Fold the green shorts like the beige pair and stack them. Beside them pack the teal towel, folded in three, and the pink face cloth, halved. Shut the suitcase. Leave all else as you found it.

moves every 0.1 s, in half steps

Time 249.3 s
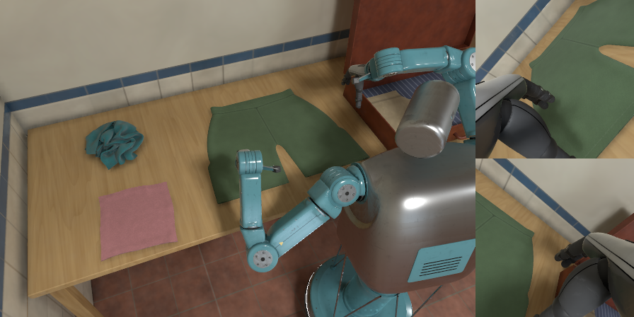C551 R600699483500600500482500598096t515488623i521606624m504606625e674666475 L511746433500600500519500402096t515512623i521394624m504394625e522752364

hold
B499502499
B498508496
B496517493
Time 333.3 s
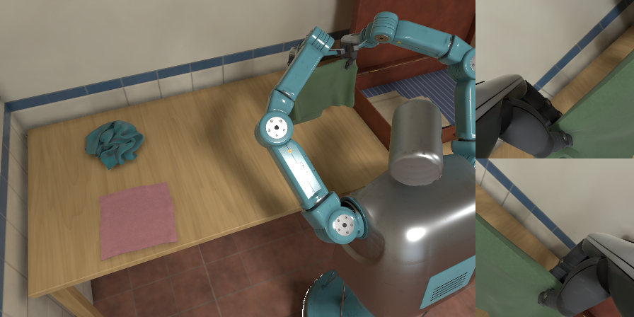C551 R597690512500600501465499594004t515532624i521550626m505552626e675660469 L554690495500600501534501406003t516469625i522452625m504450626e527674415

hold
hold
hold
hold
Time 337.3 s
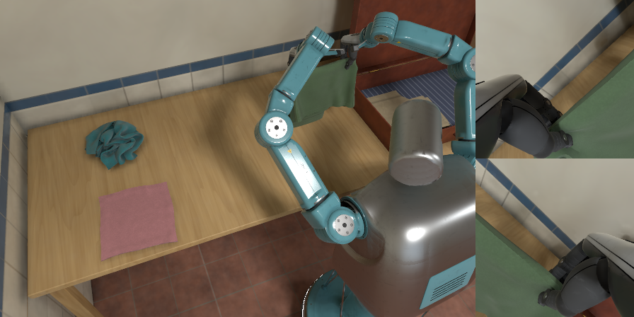C551 R597690512500600501465499594004t515532624i521550626m505552626e675660469 L554690495500600501534501406003t516469625i522452625m504450626e527674415

hold
hold
R500496500502500500500 L500496500502500500500
R500494502504500502500 L500494500504500502500
R500492502506498502500 L500490498506498502500e500488492
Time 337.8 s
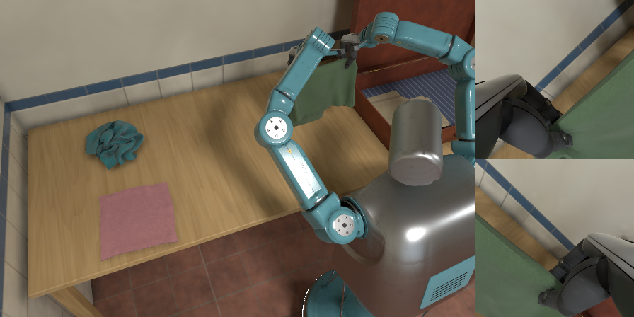C551 R597690512499600503465497594004t515532624i521550626m505552626e675660468 L553689495499600503535503406003t516469625i522451625m504450626e527674415

R500488502506498502500 L500488498506498502500
R498484502508498502500 L500486498508498502500
R498484502510498504500 L500484500510496502500
R500484502510496504500e510490490 L500484498510496504500
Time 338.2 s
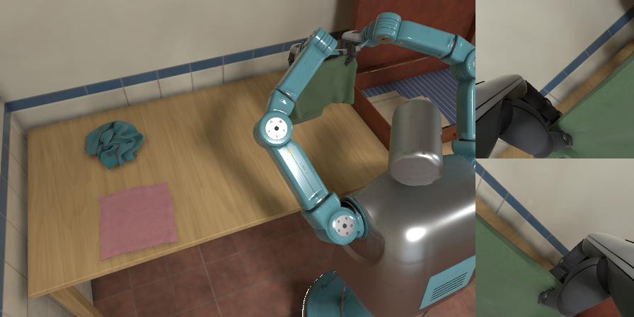C551 R597687513497600509464490593004t515532624i521550626m505552626e676660468 L553687496497600510537510408003t516469625i522451625m504450627e527672413

R500482504510496504500e508492492 L500484498510498504500
R498484504510496502500e508498498 L500482498510498504500
R498484504510496504500e508502504 L500482498510496502500
R500486502508498504500e508504506 L500486498508496502500
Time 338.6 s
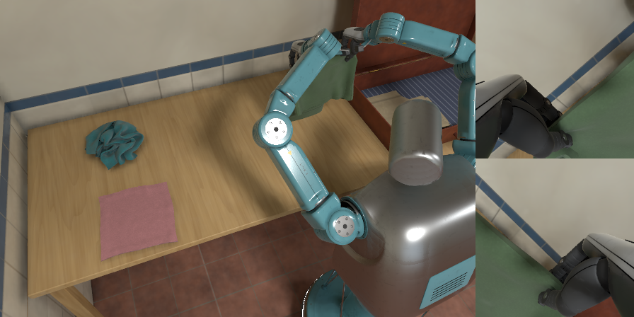C551 R596683514494598516461483591004t515532624i521550626m505552626e678659467 L553683495495598517539517409003t516469625i522451625m504450627e526671411

R500488502508498502500e506506506 L500490500506498502500
R500492502506498502500 L500490500506498502500
R500494502504498502500
L500496498
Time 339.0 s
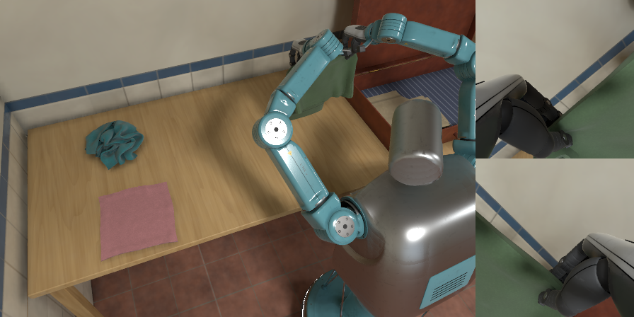C551 R596682515492598520461479589004t515532624i521550626m505552626e679659468 L553682496493598520539521410003t516469625i522451625m504450627e526670411

hold
L500498500
hold
hold
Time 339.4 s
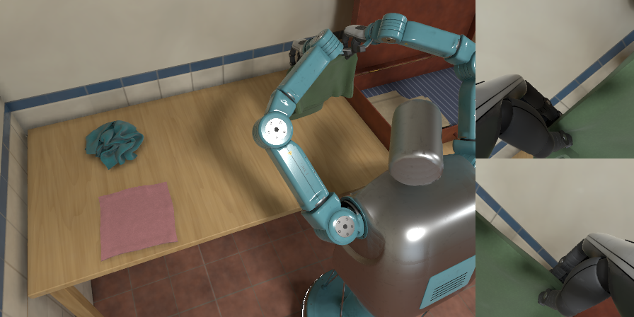C551 R596682515492598520461479589004t515532624i521550626m505552626e679659468 L553681496493598519539521410003t516469625i522451625m504450627e526670411

L500498498502500500500 B500499500
B499493499
B498483498
B497473497
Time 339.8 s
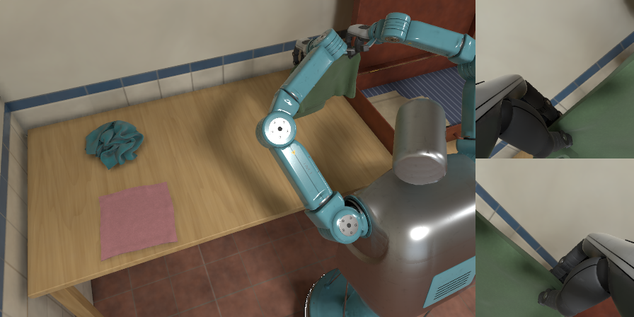C551 R601682516493598520461479590004t515532624i521550626m505552626e682659469 L558681497494598520539521410003t516469625i522451625m504450627e529670412

B496464496
B495457496
R502498500 B495450495
B494444495
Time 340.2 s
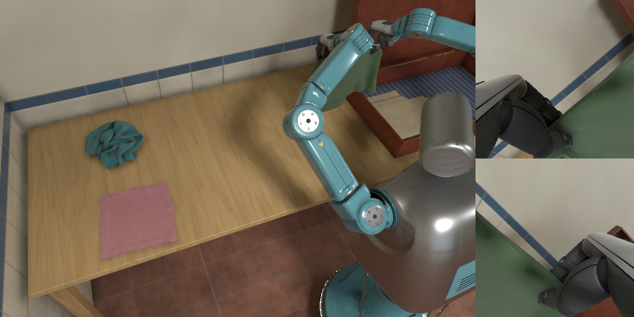C551 R619681521493598520462479590004t515532624i521550626m505552626e702659474 L576681503494598520538521410003t516469625i522451625m504450627e547670419

B493439494
B492435493
B492433493
B492433494
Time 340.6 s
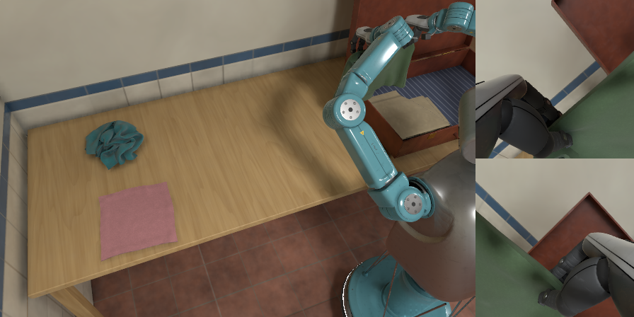C551 R654681531493598520464479591004t515532624i521550626m505552626e731659481 L611681514494598520536521409003t516469625i522451625m504450627e576670429

L500500500 B492435494
B493438494
B493441494
B494446494
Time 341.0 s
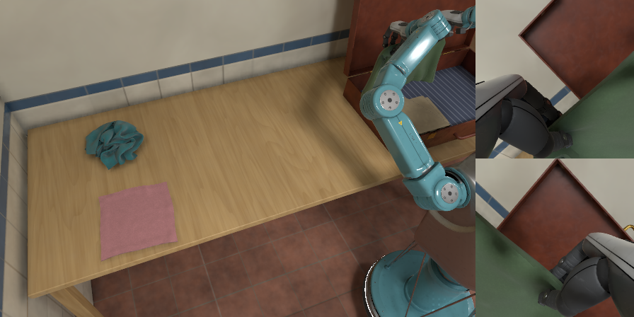C551 R681681538493598520465479591004t515532624i521550626m505552626e760659487 L637681522494598521535521409003t516469625i522451625m504450627e604670438

B495452495
B496460496
B496468497
B497477498
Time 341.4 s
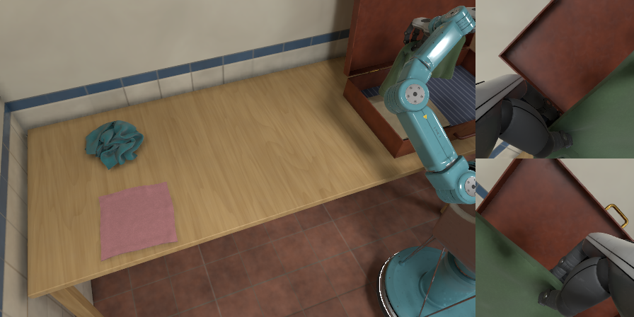C551 R701682543493598520467479592004t515532624i521550626m505552626e780659491 L657682527494598521533521408003t516469625i522451625m504450627e623670444

B498487498
hold
hold
hold
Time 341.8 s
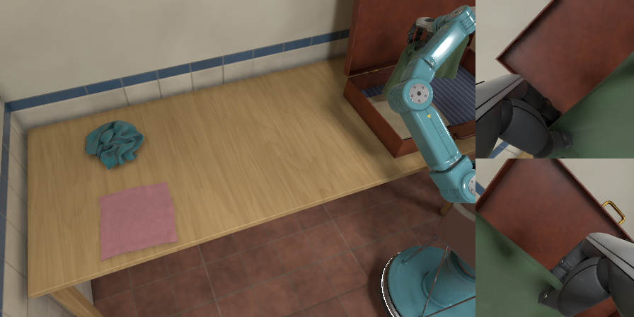C551 R704681544494598520467479592004t515532624i521550626m505552626e784659491 L660682528495598521533521408003t516469625i522451625m504450627e627670445

hold
hold
hold
hold
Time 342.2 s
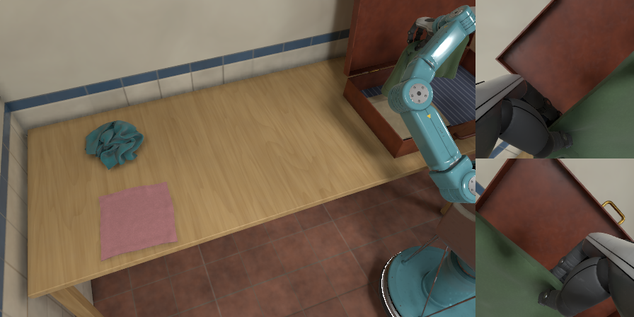C551 R704681544494598520467479592004t515532624i521550626m505552626e783659491 L660681528495598521533521408003t516469625i522451625m504450627e626670445

hold
hold
hold
hold
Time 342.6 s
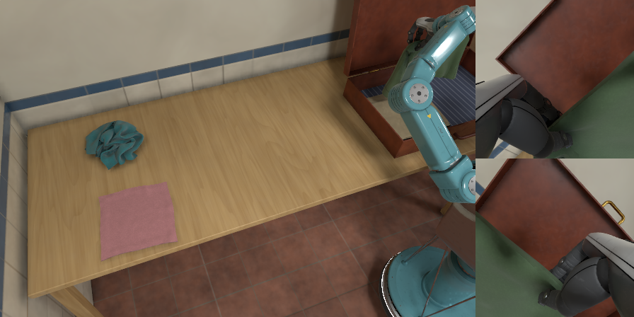C551 R704681544494598520467479592004t515532624i521550626m505552626e783659491 L660681528495598521533521408003t516469625i522451625m504450627e627670445

hold
hold
hold
hold
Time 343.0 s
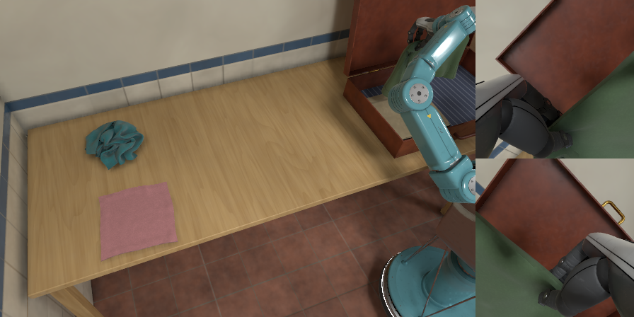C551 R704681544494598520467479592004t515532624i521550626m505552626e783659491 L660681528495598521533521408003t516469625i522451625m504450627e627670445

hold
hold
hold
hold
hold
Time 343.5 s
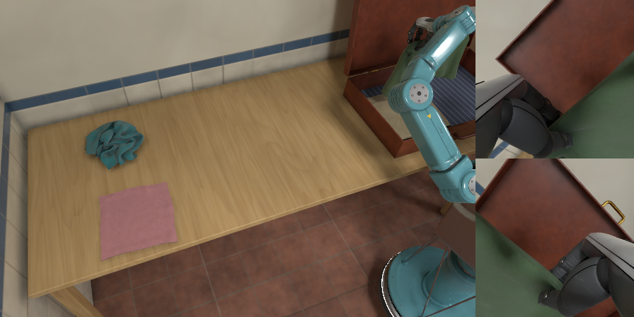C551 R704681544494598520467479592004t515532624i521550626m505552626e783659491 L660681528495598521533521408003t516469625i522451625m504450627e627670445

hold
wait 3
R498502506502500500500 L498502506
R494506512 L496506512502500502500
R492510520504500502500 L492510518504500502500
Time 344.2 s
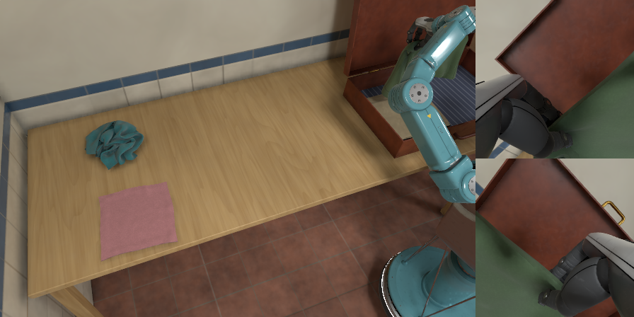C551 R704682545494598521467478592004t515532624i521550626m505552626e783660492 L660682529494598521533522408003t516469625i522451625m504450627e627670446

R490514524506500504500 L490514524506500502500
R488518528508498504500 L486518530508498504500
R486522534508498504500 L486522534510498504500
R486524536508500504500 L486524534510500504500
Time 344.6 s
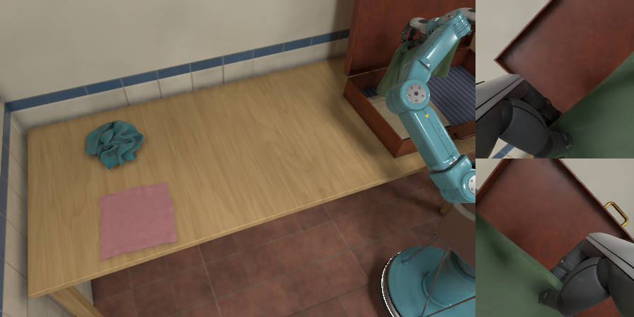C551 R701686552491596526467473590004t515532624i521550626m505552627e782662494 L657686536492596526533527410003t516469625i522451625m504450627e626673448

R486526534510500504500 L486526532508500504500
R486526532510498504500 L486526532508500504500
R488526530510498504500 L488528532510498504500
R490528532508500504500 L488528532508498504500
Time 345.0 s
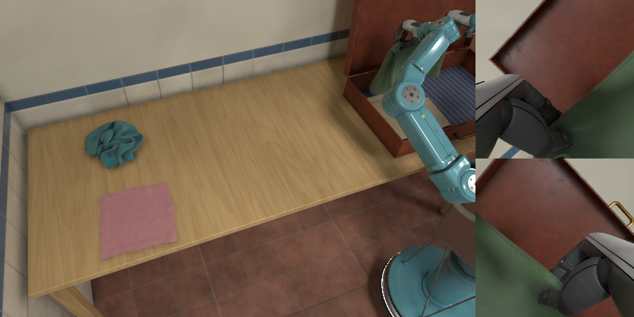C551 R698692559488594532467466588004t515532624i521550626m505552627e780666497 L654692543489594532533534412003t516469625i522451625m504450627e625678450

R488530532506500502500t505536484m500485492 L488530530506500504500
R488532534504500502500 L488532532e502514510
R488534532504500502500 L488534532504500500500
R490534530504500502500 L490534530506500502500
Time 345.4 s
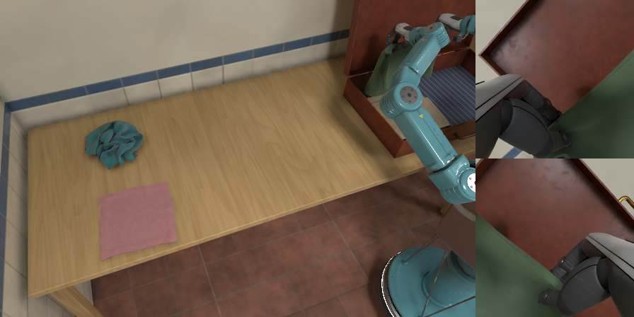C551 R695699566487593535468463587004t515532624i521550626m505552627e778670500 L652699550487593535532537413003t516469625i522451625m504450627e626681453

R490536524504500502500 L490538524
R494538518504500502500 L492538518504500500500
R498540510 L496540510504500500500
R500542506 L498542504
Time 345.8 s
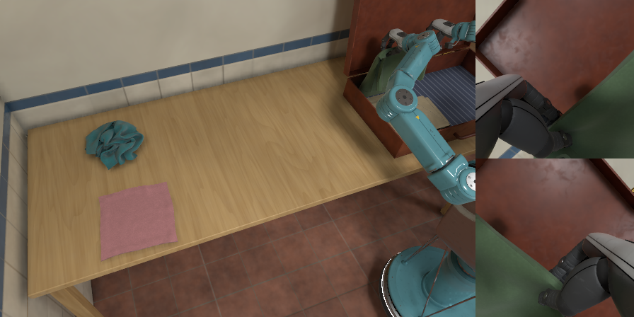C551 R694706570486592537468460586004t515532624i521550626m505552627e776674503 L650706554487592537532539414003t516469625i522451625m504450627e625686454

R498544502 L498544502
R500546498 L500546498e492512500
R502546492e506508504 L502546494
R506542488 L506542488
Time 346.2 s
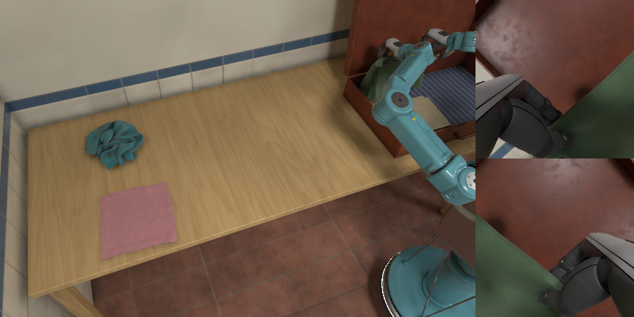C551 R694716571486592537468460586004t515532624i521550626m505552627e777677505 L650716554486592538532540414003t516469625i522451625m504450627e622690454

R508538482 L506540480
R510536474 L510536474
R512532468 L512530468
R514526464 L512524464498500500500
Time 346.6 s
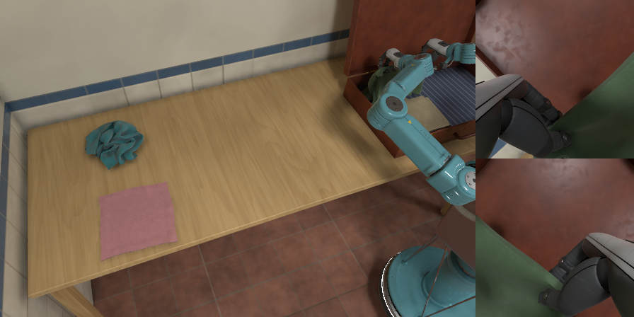C551 R696725565486592538468460586004t515532624i521550626m505552627e780678505 L652725549486592538532540414003t516469625i522451625m504450627e619693453

R514520462498500500500 L514520462
R514514460496500498500 L514516460496500500500
R516512458 L516512458
R516510458496500498500 L516510458496500498500e490494488
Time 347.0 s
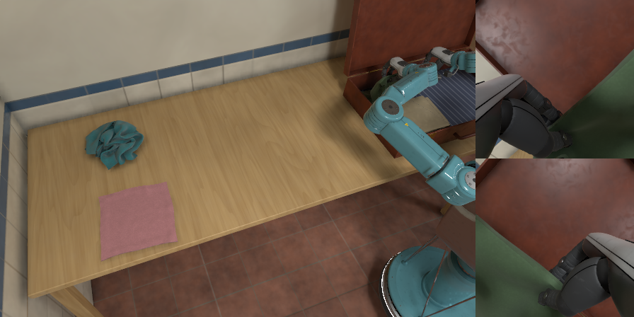C551 R699728556487592536468461587004t515532624i521550626m505552627e784678505 L655728540487592536532539413003t516469625i522451625m504450627e616694450

R516512458 L514512458496500498500e490494488
R516514460496500498500 L514516460496500498500e494496492
R514520464496500498500 L514520462496500498500
R512522464496500498500 L512520464496500500500
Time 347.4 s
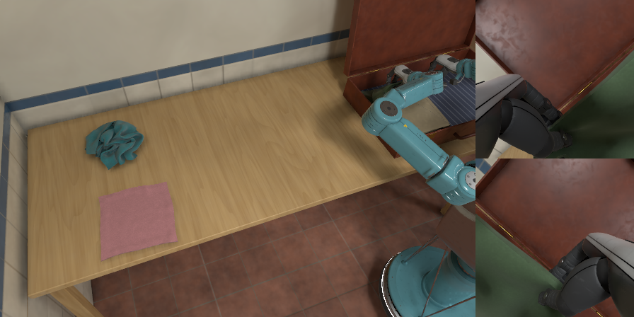C551 R702732548488593534468464588004t515532624i521550626m505552627e787677504 L658732532488593534532536413003t516469625i522451625m504450627e614693448

R514526464496500498500 L512524464496500500500
R514528466496500498500 L512528466496500498500
R512528468496500498500 L512530466494500498500
R512530468494500498500e504500500 L512530468
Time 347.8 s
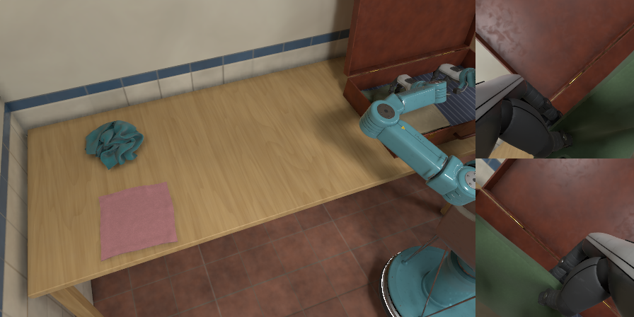C551 R705738540489594532467466588004t515532624i521550626m505552627e789678505 L661738524489594531533533411003t516469625i522451625m504450627e612696447

R512532468 L512530468496500498500
R512532468496500498500 L512532470496500498500
R510532470496500498500 L510532470496500498500e502506502
R510532472496500498500 L510532470496500500500
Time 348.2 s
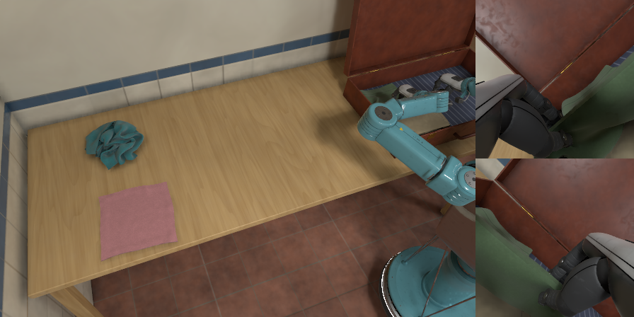C551 R708744534490595529467470589004t515532624i521550626m505552627e789679505 L664745517490595529533530411003t516469625i522451625m504450627e612698447

R510534470496500498500 L510534472496500500500
R510536472496500498500 L510536472496500498500
R510536474496500500500 L510538474494500498500
R510538474496500500500 L510536474
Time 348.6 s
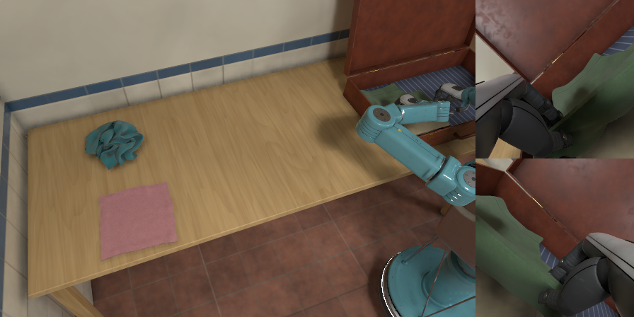C551 R710752527491596526467472590004t515532624i521550626m505552627e788682507 L666752511491596526533527410003t516469625i522451625m504450627e611701448

R510538476496500498500 L510536476496500500500
R506534480 L508534480
R506528484 L506530484e502512504
R504522490 L504522488e504508504
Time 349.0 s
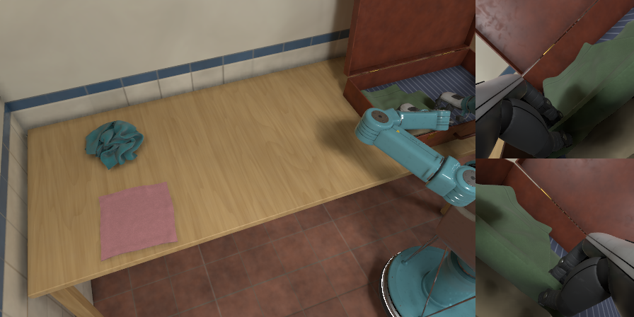C551 R711759523492597524467474591004t515532625i521550626m505552627e786686508 L667760507491597524533526409003t516469625i522451625m504450627e612705449

R502516492 L502516492e500506502
R502510496 L500510496
hold
hold
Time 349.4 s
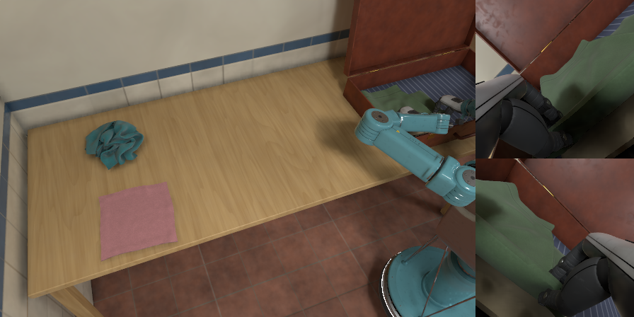C551 R712762522491597524467474591004t515532625i521550626m505552627e786688509 L668762506491597524533526409003t516469625i522451625m504450627e612706449

L500500500
Rt504536485m500486492 Lt503463485i496523488m502514492
R502500496t503523492i499489495m499497496 L502500496t502476492i498510495m501503496
R504500492t501497500i500513501m499519501 L504500492t500502499i500483502m501485500
R502500492t500478500i500531500m500530500 L502500492t499521500i500470501m500472500
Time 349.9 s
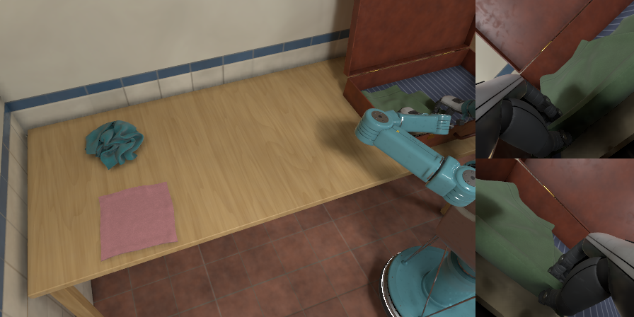C551 R712762521492597524467474591007t515533624i522554626m504557626e786688509 L668762505491597524533526409007t516467624i522446626m504445626e612706450

Rt500474500i499532499m501524499 Lt499526500i499468499m501470499
Rt500479499i499523498m500515498 Li499478498m501481499
Rt500492499i500508499m500507499 Lt500508499i500491498m501491498
Rt500499500 Lt500501500i500498500
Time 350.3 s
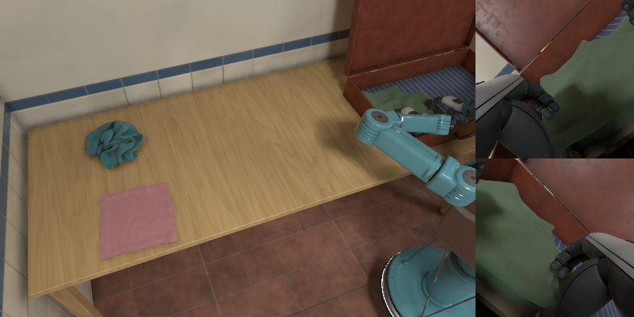C551 R712762521491597524467474591061t515508624i521585625m504584625e785688509 L668762505491597524533526409061t515492624i521415625m505416625e612706449

R500498500 Lt500499500m500499500
R502492496498500500500 L502492494498500498500i500501500
R504484490494500498500e506482490 L504484490496500498500
R504476490494500498500e510476490 L504476492494500498500
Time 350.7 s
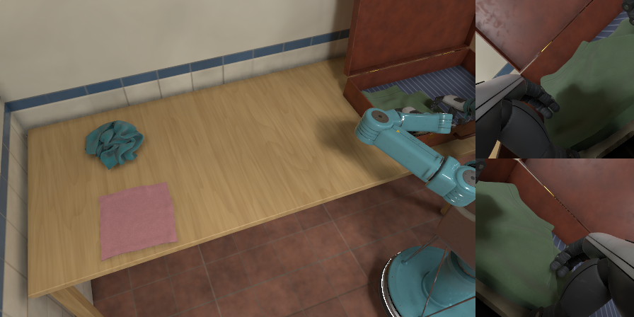C551 R713759519492597522467477591060t515509625i521584625m504585625e786686508 L669760503492597522533524409060t515491624i521416625m505416625e612705449

R502470494494498498500e516472488 L502470496492500498500
R500466498492500498500e516474488 L500466498492500496500
R500466500492500496500 L500464500492500496500
R500466500494500496500 L500466500494500498500
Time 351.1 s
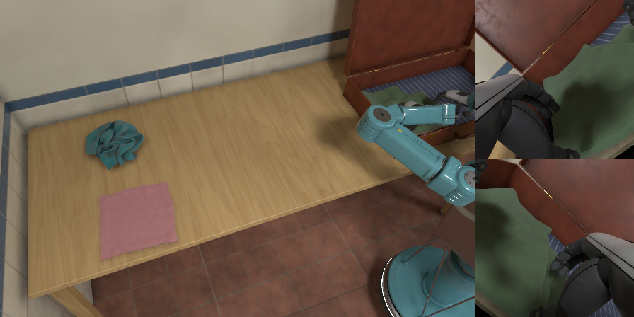C551 R713752519494598517466482592060t515509625i521584625m504585625e789681506 L669752503494598517534518408060t515491624i521416625m505416625e611700447

R500466502494500498500 L500468502494500498500
R500466502494500498500 L500466502
R500466502496500498500 L500466502496500498500
R498466504496500500500 L498466504496500498500
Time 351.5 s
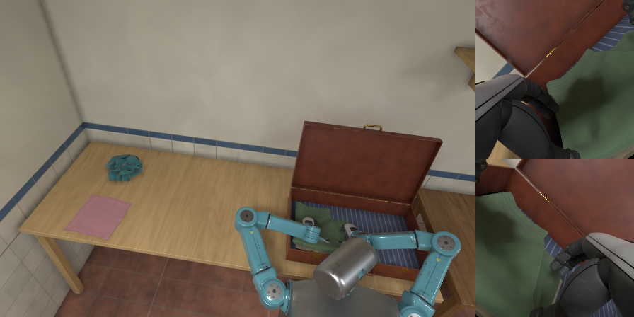C542 R644807460502599514513486598060t515509625i521584625m504585625e707738410 L598807467502599514487515402060t515491624i521416625m505416625e521758444

R501468506496500502500 L501466506496500500500
R501468506496500500500 L501468506496500500500
R500466509496500500500 L501468506496500502500
R500468509496500500500 L500466509496500502500e502478495
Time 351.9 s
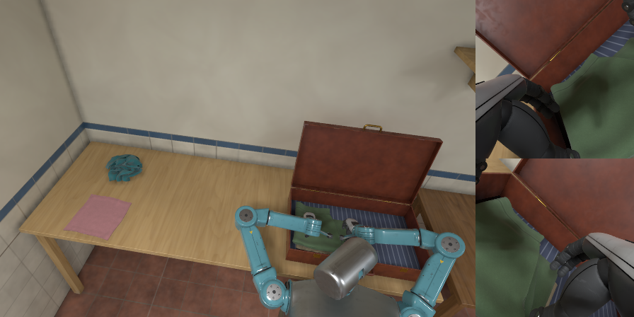C542 R645799462501599511513489599060t515509625i521584625m504585625e707735407 L598799468502599511487511402060t515491624i521416625m505416625e520755443

R501468511496500500500 L501468511496500500500e501476493
R501468511e497484490 L502468512496500500500e501482497
R502468512496500500500 L502468512
R502472512 L501470511498500501500
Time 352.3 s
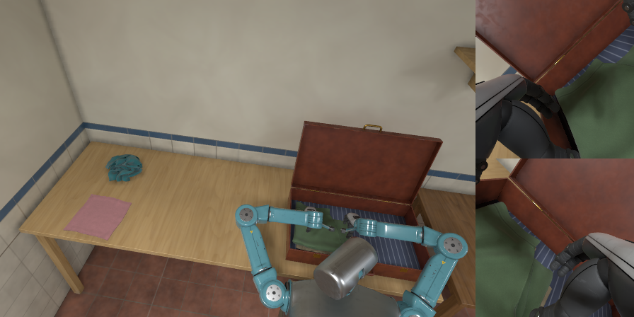C542 R645793464501600508513492599060t515509625i521584625m504585625e707733405 L599793470501600508487508401060t515491624i521416625m505416625e521751442

R501476511498500501500 L501476511496500500500
R501482506498500501500 L502482508
R501488506 L501488506
R502494504
